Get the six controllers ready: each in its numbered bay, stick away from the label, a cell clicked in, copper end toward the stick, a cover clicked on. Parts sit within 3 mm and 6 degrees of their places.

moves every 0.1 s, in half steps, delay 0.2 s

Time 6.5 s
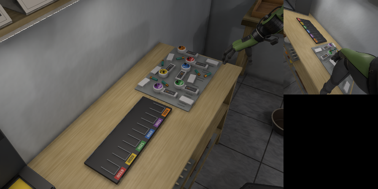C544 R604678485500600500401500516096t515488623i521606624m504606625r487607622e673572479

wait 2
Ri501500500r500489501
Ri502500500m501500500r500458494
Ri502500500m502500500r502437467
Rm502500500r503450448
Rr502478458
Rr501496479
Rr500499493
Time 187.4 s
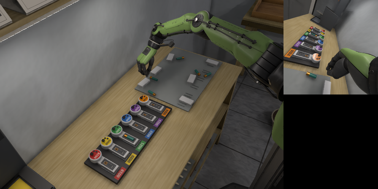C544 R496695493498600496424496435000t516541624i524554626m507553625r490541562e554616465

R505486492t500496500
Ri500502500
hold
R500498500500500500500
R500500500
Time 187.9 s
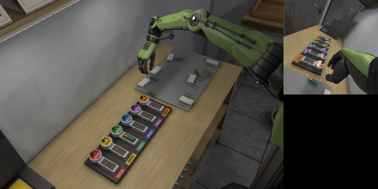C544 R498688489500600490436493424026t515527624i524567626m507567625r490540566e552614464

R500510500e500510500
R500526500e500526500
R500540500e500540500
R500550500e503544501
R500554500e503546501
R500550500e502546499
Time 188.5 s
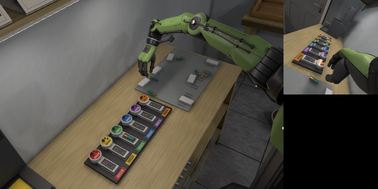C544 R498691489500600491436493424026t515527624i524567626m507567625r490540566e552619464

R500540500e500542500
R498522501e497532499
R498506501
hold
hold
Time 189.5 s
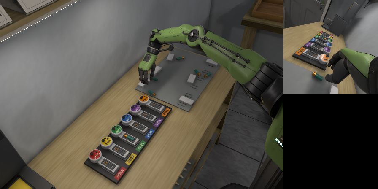C544 R497704489500600490436493424026t515527624i524567626m507567625r490540566e552631464

R517556483
R514560486507500502500
R508556493510506503500
R504542494508506504500
R501528497505504502500
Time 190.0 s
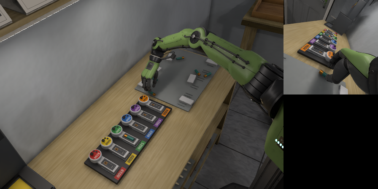C544 R501716486501600493437495422026t515527624i524567626m507567625r490540566e555634465

R500514500505504502500
R500506500503502501500
hold
R500502500
hold
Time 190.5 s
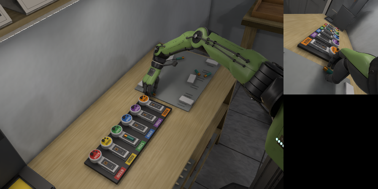C544 R501723486498600498434498425026t515527624i524567626m507567625r490540566e557634466

hold
Rt500504500i500495500m500496500
Ri500494500m500495500
Rt500505500i500494500m500495500
Rt500505500i500494500m500495500
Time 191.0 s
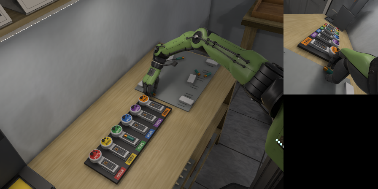C544 R501723486498600498434498425025t515527624i524567626m507567625r490540566e557635466

Rt500505500i500494500m500495500
Rt500506500i500494500m500495500
Rt500507500i500493500m500495500
Rt500509499i500496500m500495500
Rt500504499i499499499m500494500
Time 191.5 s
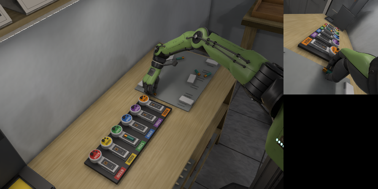C544 R502722486499600499434498425014t515529625i524557626m507558625r490540566e557635466

Rt500510497i499495498m500498499
Rt500516495i498492497m499497497r500500498
Rt501523493i498490497m499494496r500500497
Rt501523493
Rr500500497
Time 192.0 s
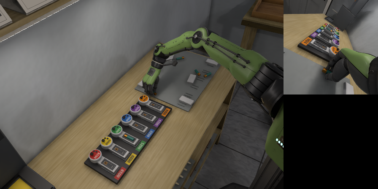C544 R501722486499600499434498425011t516529626i524554626m507554626r490540566e557634466

Ri497490496r500500497
hold
Rr500500497
hold
R499500498
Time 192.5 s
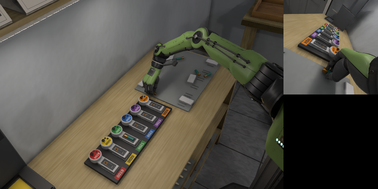C544 R502722486499600499434498425009t515530625i524553626m506554625r490540561e557635466

R499490498r500501498e503488501
R499478498e503476501
R501466497m499492496e502466499
R501458497t503521494r500501499e500462500
R499450498e497456499
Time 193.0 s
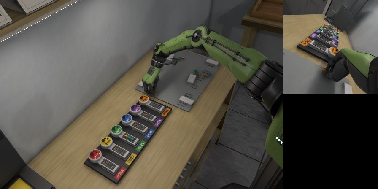C544 R501721486498600498434498425009t514531625i524553626m507555626r490541558e557632466

R499444498e496454499
R502446499t504521493r500501499e497454499
R504450499e500456500
R503454497e500456500
R501456497e500456500
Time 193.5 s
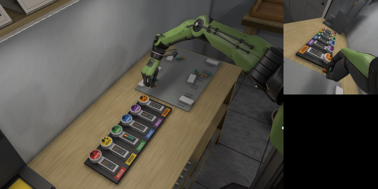C544 R501707486499600497435497424008t514531625i524553626m506556626r490542556e556620466

R501456497e500456500
R501450497e500456500
R501450497e500456500
R501452497e500456500
R503454497e500456500
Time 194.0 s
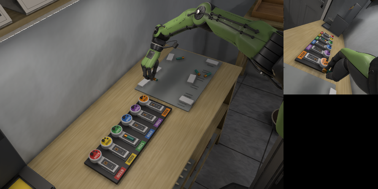C544 R501695486499600497435497424008t515531625i524554626m506556626r490543556e557608466

R504454499e500456500
R502454499e500456500
R501452497e500456500
R501452497t504520494i497489496m499491495e500456500
R501452497e500456500
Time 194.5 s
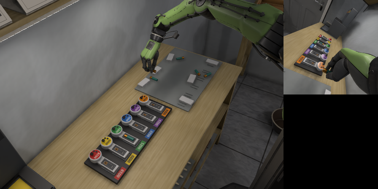C544 R501682486499600497435497424008t515531625i524554626m506556626r490543556e557595466

R501452497e500456500
R501454497e500456500
R501452497e500456500
R501456497e500456500
R502462499e503458501
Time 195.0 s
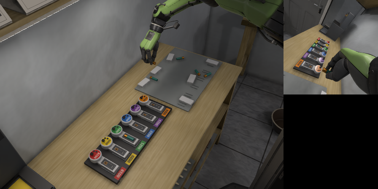C544 R501670486499600497435497424008t515531625i525554626m505555625r490543556e557583466

R504472499e503466501
R502482499e502480499
Re500492500
hold
hold
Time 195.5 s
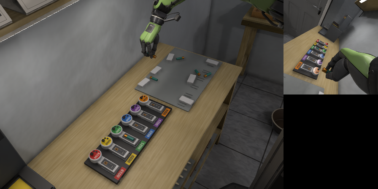C544 R502661486498600498434497425008t515531625i525554626m505555625r490543556e557573466

hold
hold
R493504505501508502500t502520493i497488495
R485512512504518505500
R477520523506532511500
